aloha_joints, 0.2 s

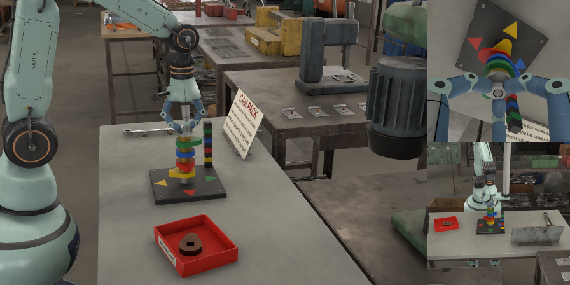R joints -13 -5 118 -3 56 -74, 342 76 165, 1 0 -100, 2 100 0, 18, tips 0 -17 133, 14 8 133, -15 9 133. Torso joints 162. Base. Camera 186 -1155 640, 17 91 -38, 98 -19 0
[-0.228, -0.085, 2.051, -0.059, 0.980, -1.293, 0.12, 0.000, -0.017, 0.133, 0.014, 0.008, 0.133, -0.015, 0.009, 0.133, 0.162, 0.000, 0.000, 0.000]

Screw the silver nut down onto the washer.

[-0.228, -0.085, 2.051, -0.059, 0.979, -1.292, 0.10, 0.000, -0.019, 0.133, 0.013, 0.007, 0.132, -0.012, 0.006, 0.133, 0.162, 0.000, 0.000, 0.000]
